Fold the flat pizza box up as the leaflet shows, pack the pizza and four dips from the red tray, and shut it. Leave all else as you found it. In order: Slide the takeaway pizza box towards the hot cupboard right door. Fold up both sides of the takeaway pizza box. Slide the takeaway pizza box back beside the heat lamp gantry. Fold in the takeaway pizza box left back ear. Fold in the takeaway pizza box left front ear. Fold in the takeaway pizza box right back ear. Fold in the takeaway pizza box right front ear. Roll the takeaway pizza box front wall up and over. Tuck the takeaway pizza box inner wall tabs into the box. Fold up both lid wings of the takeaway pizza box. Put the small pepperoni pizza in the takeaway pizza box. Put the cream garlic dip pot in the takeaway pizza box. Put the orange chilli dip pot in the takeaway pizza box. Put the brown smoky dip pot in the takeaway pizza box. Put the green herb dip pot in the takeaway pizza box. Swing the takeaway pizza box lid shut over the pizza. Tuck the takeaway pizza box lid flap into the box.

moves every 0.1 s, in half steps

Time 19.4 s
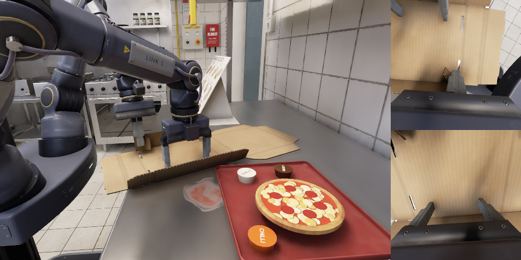C519 R497569381500600500591500541100e448484326 L462563402511596475409500459000e416458465

L483498495506500503500
L458496484
L443488492504500501500
L444482506506500503500
L464486508
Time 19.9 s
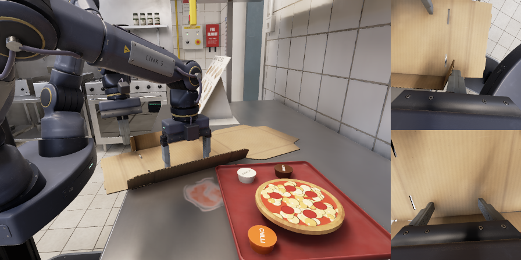C519 R497569381500600500591500541100e448484326 L451560401510597479409500459000e410456464

L486494504501500501500
hold
hold
hold
L494468495507500504500
L497440492514502505513
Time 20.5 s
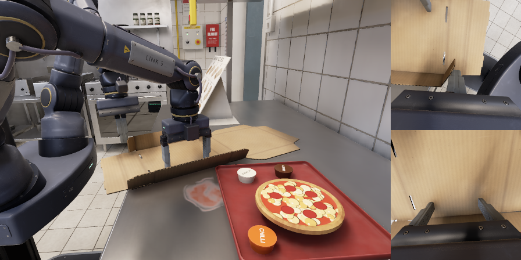C519 R497569381500600500591500541100e448484326 L450558401508598481409500458000e409455465

R499512507500504500500 L528444511514508505500
R501510517500512500500 L564472539513516504528
R505510534500522500500 L587492559510520504500
R507510546500528500500 L596498564509522502537
R507510555500532500500 L597500565509522502500
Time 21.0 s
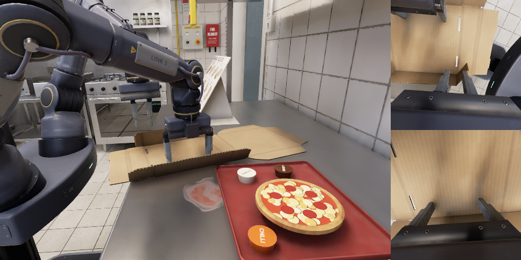C519 R498569386500600499596500529100e450485331 L467550411503600491404500472035e415458466

R507510558500534500500 L599500567510522501524
R506510554501532501500 L599500567508522500500
R503510545501526501500 L597500565507522501513
R500502527500516500500 L590500562507520501500
R498488511500506500483 L574506550506516500515
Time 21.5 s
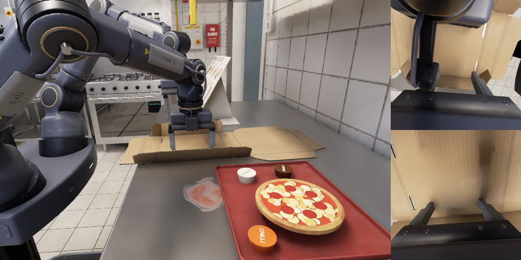C519 R500569398500600499600500505100e454486340 L493550429499600498400499492070e429466466

R496458502 L541532526504510498500
R500428497503500500460 L512560508503504497516
R520424486506500500460 L497576500501500499500
R545440473513500501460 L497572500
R575470455521500500463e518534465 L500546500
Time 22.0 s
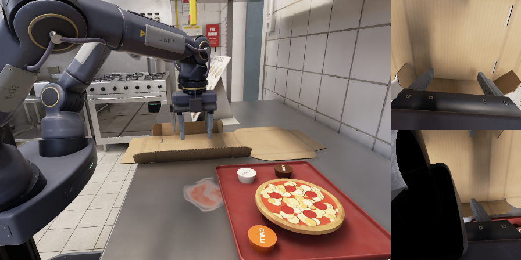C519 R505555396500600504600500504059e451482338 L499565432500600500400500496100e437472466

R600492439528500501460
R610502432531500501469 L497500497
R610504434531500501470
R589518451530500500500
R568536472528500498500
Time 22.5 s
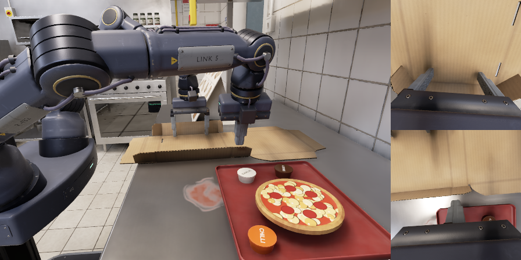C519 R532555380498595531600501504000e460501333 L499567432500600500400500496100e437472466

R534552498525500499500
R509558516521500500500
R497538516
R496512507504502498500
hold
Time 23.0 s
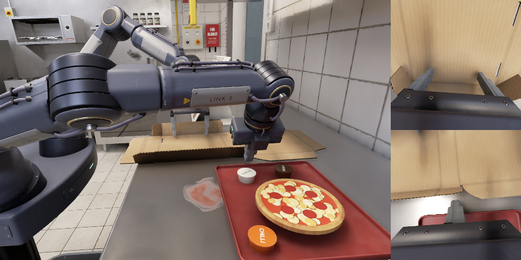C519 R537566381498589545600500504000e463510330 L499567432500600500400500496100e437472466

R497498500500500500500
hold
hold
hold
hold
R502502518500498500500 L497508500500498500500
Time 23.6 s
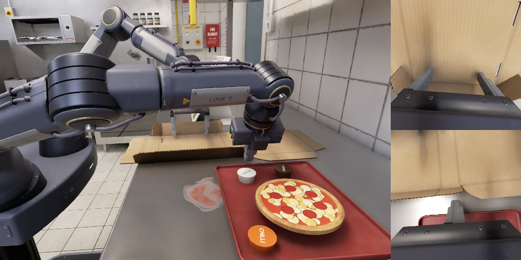C519 R537566381498589545600500504000e463510330 L499567432500600500400500496100e437472466

R504504538500496500500 L497516500500496500500
R500502554 L499518501
R495494554 L499512501
R485486553 L496512502
R473484554499500499500
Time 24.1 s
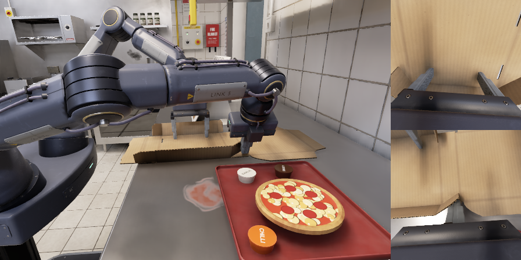C519 R536565393497589545600500506000e465510338 L499569432500600500400500494099e438473465

R457486542493500499500e487470491
R442488529490500499500
R437494508484500499500
R439500491479500500500
R451504477479500500500
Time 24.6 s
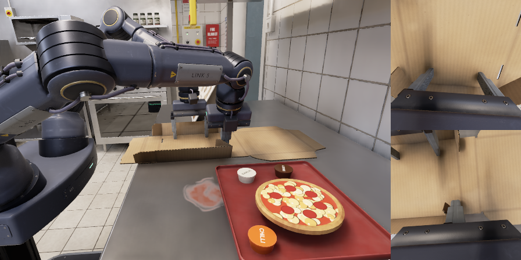C519 R522563399498594534600500506000e460499334 L499569432500600500400500494099e438473465

R465506474482500500500
R479506479 L496512502500500500500
R488504487
hold
R501498501
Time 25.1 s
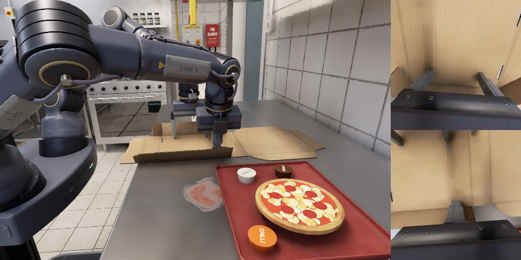C519 R517565394498596526600500506000e457494331 L499569432500600500400500494099e438473465

R515492519504500501500
R534486533510500501500
R554488530516500501500
R564494512518500500500
R563504468520500499500
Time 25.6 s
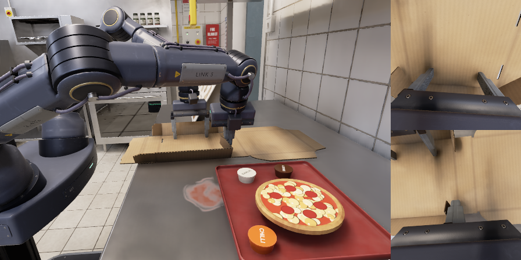C519 R528563399497593536600501506000e463503338 L499569432500600500400500494099e438473465

R554508430520500499500
R516510407514500499500
R470508411
R427504440e451466402
R400500477
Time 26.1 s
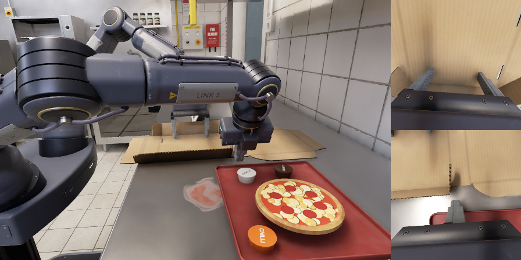C519 R528565380497589545600500506000e458504321 L499569432500600500400500494099e438473465

R378498493
R364498496
R353500497
R348500496
R355500494e412446464
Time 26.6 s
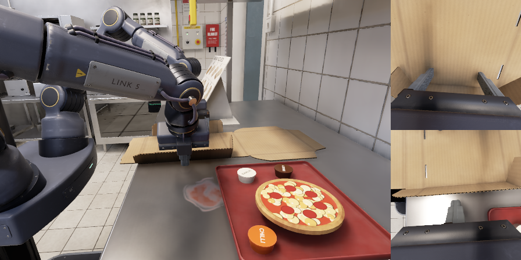C519 R491565377498589545600499506000e435486304 L499569432500600500400500494099e438473465

R368500495
R390502506
R421504526
R453504541
R476500551
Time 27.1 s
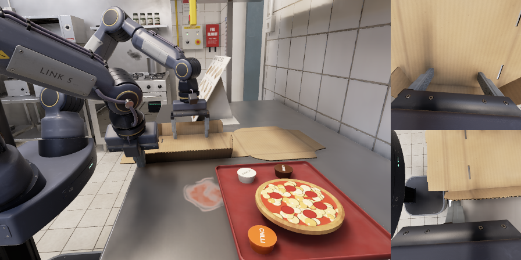C519 R466566381498589545600499506000e422477303 L499569432500600500400500494099e439473465

R493494556
R509484556501500501500
R523484555497500500500
R537486546490500499500
R546488533484500499500
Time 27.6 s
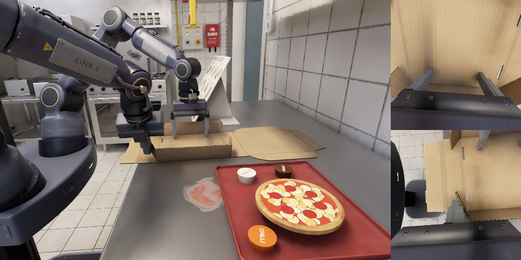C519 R470563394497591542600500506000e431476312 L499569432500600500400500494099e439473465

R549494517479500500500
R541498505480500498500
R527498500484500497500
R501498499490500499500
R470498500
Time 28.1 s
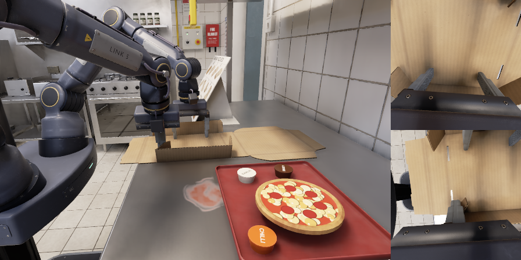C519 R478563396498596528600500506000e438476321 L499569432500600500400500494099e438473465

R449494492497500500500 L496492502
R446486476494500497500 L496448502
R450478469491508498518 L500416500500488497500
R455476478489524501500 L501422501501466499500
R460484488489540501539 L504452504500442500503
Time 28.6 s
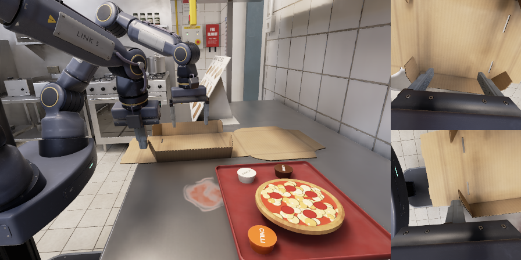C519 R465559391501598522600500498000e426468320 L499556432500600500402501483100e434469465

R460494491492556500500 L509478505500420500500
R457504488496570499540 L509494505501406499500
R460518488500576497539 L507500504501406499500
R461528489504580496540 L509500505501406499505
R463532491504582496529 L509500505501406499500e502500467
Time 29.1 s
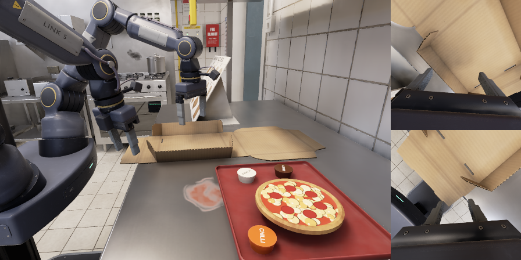C519 R455561388514598514580498439062e413459325 L502554434500600501445501416105e433467460

R463532488504584496534 L509506505501408499500
R463530488505582497500e497492521 L506516505501418499500
R463530488507580495520 L504538504501436499500
R467528489504572496500 L501568501500468500500
R474520493503552497500 L499570501
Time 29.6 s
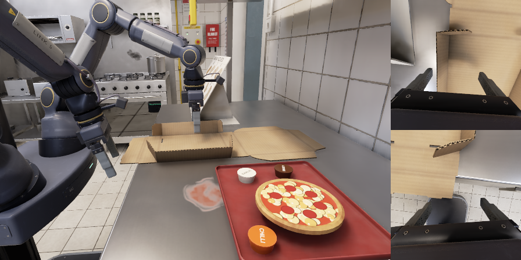C519 R446570385525597504519499402110e411457332 L503562434500600503506503400105e436469453

R486508495501528499500 L499542501
hold
R497500500
R499500501
hold
